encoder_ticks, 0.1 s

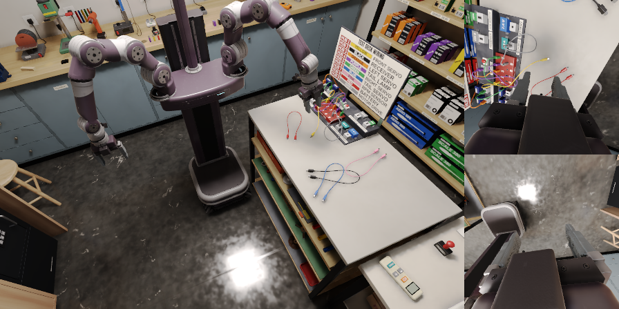R joints 60 28 26 104 0 23 -60, 239 -499 120, 0 0 -100, 0 -100 0, 94. L joints 31 4 51 82 -15 30 -17, 405 433 202, 12 23 -96, 5 -97 -23, 46. Torso joints 772. Base. Camera 1115 -183 978, -61 17 -78, 36 93 -8
2733,2361,2348,3227,2048,2304,1363,94,2406,2096,2631,2984,1873,2388,1853,46,772,0,0,2048

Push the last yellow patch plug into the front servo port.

2733,2361,2348,3228,2048,2304,1363,94,2400,2096,2652,3003,1783,2324,1745,46,772,0,0,2048
